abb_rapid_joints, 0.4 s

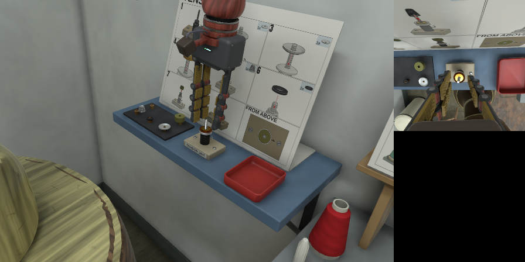R joints 4 8 36 103 8 32 3, 513 -11 85, 2 7 -100, -23 -97 -7, 36. Torso joints 256. Base. Camera -24 -294 409, 74 43 -51, 52 -85 5
MoveAbsJ [3.6,8.0,36.0,103.4,7.5,31.7,3.0], vmax, fine, tool0;
g_MoveTo 36.0;
Set_torso [256.1];
Set_base [0.0,0.0,0.0];

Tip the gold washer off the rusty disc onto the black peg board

MoveAbsJ [3.6,9.6,37.3,103.0,8.3,29.3,2.3], vmax, fine, tool0;
Set_base [-0.1,-0.1,0.0];
